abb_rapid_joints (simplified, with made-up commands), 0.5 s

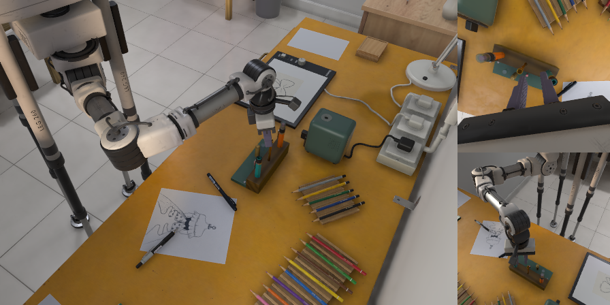R joints 15 96 -79 99 91 -92 -147, 685 321 1019, 13 13 -98, 78 -62 2, 25. Torso joints 648. Base. Camera 1197 -261 1825, -50 43 -75, 64 77 1
MoveAbsJ [14.7,95.6,-78.7,99.2,90.6,-92.3,-146.8], v10, fine, tool0;
g_MoveTo 24.7;
Set_torso [648.3];
Set_base [0.0,0.0,0.0];

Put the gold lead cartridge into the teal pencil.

MoveAbsJ [5.8,95.9,-80.8,88.4,95.7,-98.6,-159.7], v100, fine, tool0;
